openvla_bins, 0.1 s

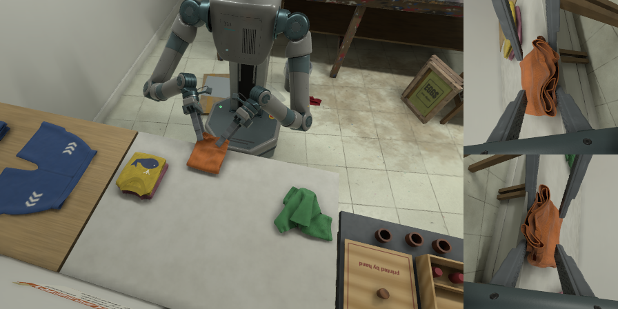R -126 -67 1030, 27 96 -8, -14 -4 -99, 49. L -47 -43 1015, -64 77 7, 15 3 99, 50. Base. Camera 875, -2 -52 -85

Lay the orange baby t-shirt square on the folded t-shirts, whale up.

129 128 130 128 128 128 91 128 128 129 128 128 128 91 128 128 128
